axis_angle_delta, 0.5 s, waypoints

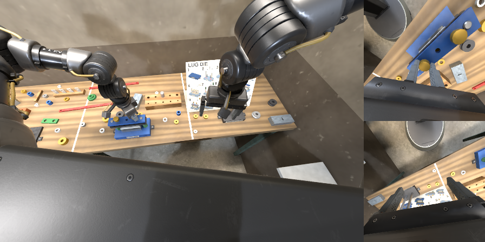R 374 -96 298, 0 0 -100, 0 100 0, 110. L 411 289 145, 2 -2 -100, 70 72 0, 26. Base. Camera 115 8 693, 48 6 -88, 12 -99 0

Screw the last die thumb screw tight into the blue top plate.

right position: 0.0 0.0 0.0
left position: 0.0 0.0 0.0; rotation: 0.00 0.00 -1.00 21.3; gripper: 0.0
base: 0.0 0.0 0.0
